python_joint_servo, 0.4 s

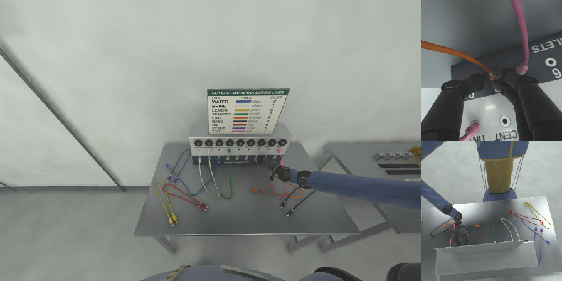R joints 53 67 -97 111 9 -45 17, 769 -425 937, 79 -3 -61, 24 93 27, 2, tips 0 -14 177, 15 9 178, -15 11 178. Torso joints 928. Base. Camera 136 -10 1749, 73 -1 -68, -1 -100 -1
arm.servo_j([0.929, 1.176, -1.699, 1.933, 0.153, -0.789, 0.305])
arm.gripper.move(0.002)
arm.move_thumb(0.000, -0.014, 0.177)
arm.move_index(0.015, 0.009, 0.178)
arm.move_middle(-0.015, 0.011, 0.178)
torso.move(0.928)
base.move(0.000, 0.000, 0.000)

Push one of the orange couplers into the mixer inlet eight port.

arm.servo_j([0.937, 1.160, -1.688, 1.905, 0.126, -0.779, 0.324])
arm.gripper.move(0.000)
arm.move_thumb(0.000, -0.009, 0.174)
arm.move_index(0.015, 0.005, 0.176)
arm.move_middle(-0.015, 0.006, 0.177)
